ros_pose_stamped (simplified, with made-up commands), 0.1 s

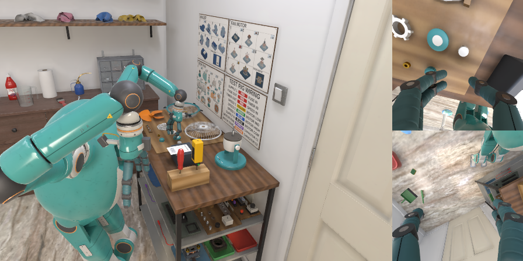R 298 -380 380, 2 0 -100, 0 100 0, 126, tips 0 -75 146, 12 74 147, -12 74 147. L 260 475 84, -17 -10 -98, 66 -75 -4, 39, tips 0 29 145, 12 -28 146, -12 -28 146. Base. Camera 486 -944 821, -6 89 -44, 100 8 3
right_pose: {position: {x: 0.2976, y: -0.3803, z: 0.3796}, orientation: {x: 0.001, y: 1.000, z: 0.000, w: 0.010}}
right_gripper: {position: 0.1261}
right_thumb: {thumb_x: 0.0000, thumb_y: -0.0749, thumb_z: 0.1456}
right_index: {index_x: 0.0115, index_y: 0.0737, index_z: 0.1467}
right_middle: {middle_x: -0.0115, middle_y: 0.0737, middle_z: 0.1467}
left_pose: {position: {x: 0.2605, y: 0.4749, z: 0.0844}, orientation: {x: 0.931, y: 0.351, z: -0.095, w: 0.016}}
left_gripper: {position: 0.0394}
left_thumb: {thumb_x: 0.0000, thumb_y: 0.0290, thumb_z: 0.1454}
left_index: {index_x: 0.0115, index_y: -0.0276, index_z: 0.1464}
left_middle: {middle_x: -0.0115, middle_y: -0.0276, middle_z: 0.1464}
base: {forward: 0.0000, left: 0.0000, turn_left: 0.000}

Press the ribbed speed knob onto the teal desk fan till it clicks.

right_pose: {position: {x: 0.2977, y: -0.3803, z: 0.3796}, orientation: {x: 0.001, y: 1.000, z: 0.000, w: 0.010}}
right_index: {index_x: 0.0115, index_y: 0.0736, index_z: 0.1468}
right_middle: {middle_x: -0.0115, middle_y: 0.0736, middle_z: 0.1468}
left_pose: {position: {x: 0.2703, y: 0.4810, z: 0.0689}, orientation: {x: 0.907, y: 0.410, z: -0.091, w: 0.018}}
left_gripper: {position: 0.0400}
left_thumb: {thumb_x: 0.0000, thumb_y: 0.0295, thumb_z: 0.1451}
left_index: {index_x: 0.0115, index_y: -0.0282, index_z: 0.1461}
left_middle: {middle_x: -0.0115, middle_y: -0.0282, middle_z: 0.1461}
base: {forward: -0.0001, left: 0.0002, turn_left: 0.000}
